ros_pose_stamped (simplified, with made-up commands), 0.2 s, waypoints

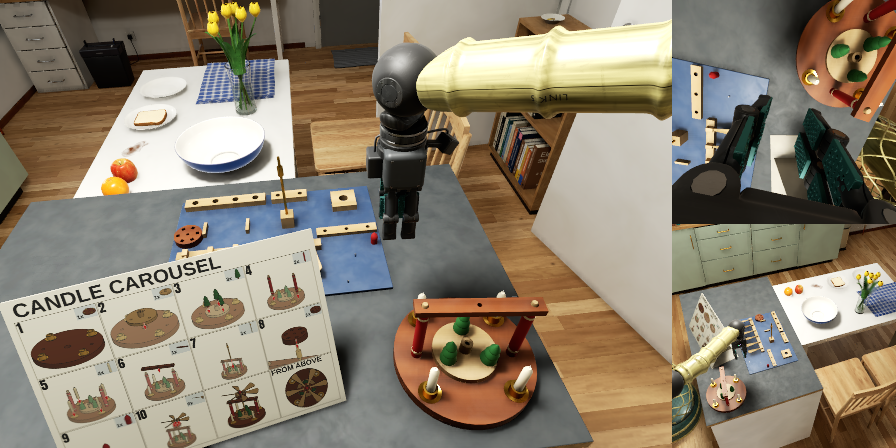R 648 -333 236, -1 -1 -100, -100 5 1, 38. Base. Camera 158 -214 698, 73 -3 -69, -8 -100 -4
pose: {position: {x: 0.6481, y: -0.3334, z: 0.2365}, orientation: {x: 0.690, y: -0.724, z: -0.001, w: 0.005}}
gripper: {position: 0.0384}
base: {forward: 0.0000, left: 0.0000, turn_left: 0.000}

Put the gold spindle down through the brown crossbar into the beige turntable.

pose: {position: {x: 0.7228, y: -0.2734, z: 0.2474}, orientation: {x: 0.681, y: -0.732, z: 0.002, w: 0.001}}
gripper: {position: 0.0296}
base: {forward: 0.0004, left: 0.0000, turn_left: 0.000}
